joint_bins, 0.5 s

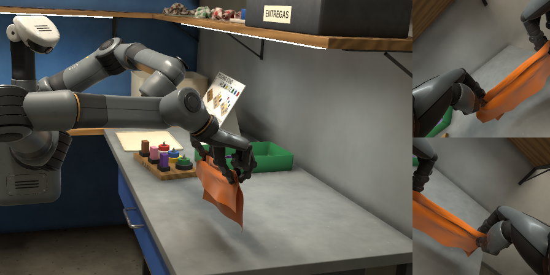R joints 66 132 -60 133 95 -40 34, 494 -410 171, 18 0 -98, 98 -2 18, 0, tips 15 38 122, 24 51 125, 6 57 121, -14 43 56. L joints 127 17 -86 73 -98 78 -95, 493 -228 168, 17 -1 -99, -99 3 -17, 0, tips 13 -44 121, 24 -53 126, 6 -61 121, -14 -43 56. Torso joints 459. Base. Camera 20 -1466 549, 34 91 -24, 94 -34 5

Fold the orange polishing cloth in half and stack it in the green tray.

127 125 128 126 126 127 129 0 128 128 128 128 128 128 128 128 128 128 128 128 127 127 127 126 128 127 126 0 128 128 128 128 128 128 128 128 128 128 128 128 128 157 128 128
